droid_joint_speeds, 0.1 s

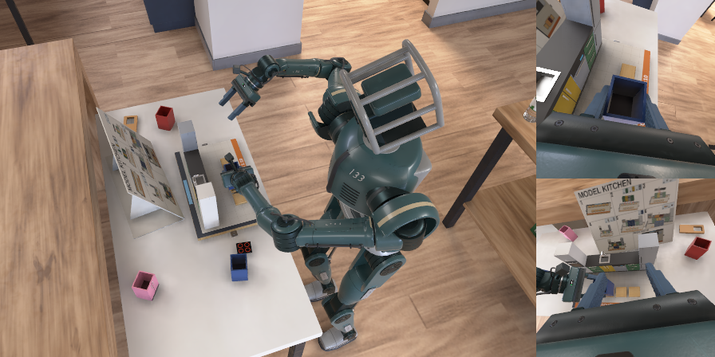R joints 122 125 -104 132 -95 61 -1, 355 -447 305, 76 12 -64, 16 -99 1, 68. L joints 78 -19 -113 63 -80 18 -14, 378 -325 109, 1 -78 -63, -100 -2 1, 53. Torso joints 486. Base. Camera 589 669 1411, -20 -57 -80, -95 31 2

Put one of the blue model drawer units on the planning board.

[0.00, 0.00, 0.00, 0.00, 0.00, 0.00, 0.00, 0.39, -0.09, -0.01, 0.02, -0.06, 0.04, 0.09, -0.15, 0.60, -0.001, 0.000, 0.000, 0.00]
